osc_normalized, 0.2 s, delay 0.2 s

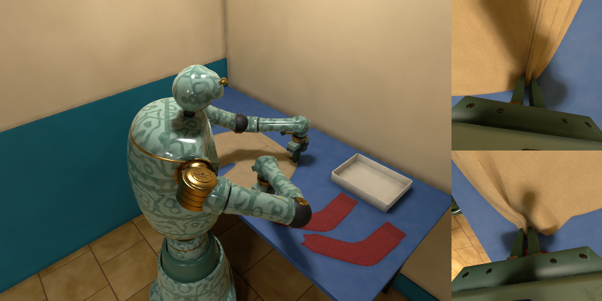R 346 2 815, -1 1 -100, 86 50 -1, 6. L 581 253 815, 0 0 -100, 86 51 0, 11. Base. Camera 74 -855 1778, 11 79 -61, 99 -16 -4

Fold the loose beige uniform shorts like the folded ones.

[-0.051, -0.030, 0.001, 0.003, 0.004, 0.000, 1.00, 0.001, 0.000, 0.006, 0.000, 0.000, 0.000, 0.89, 0.000, 0.000, 0.000]
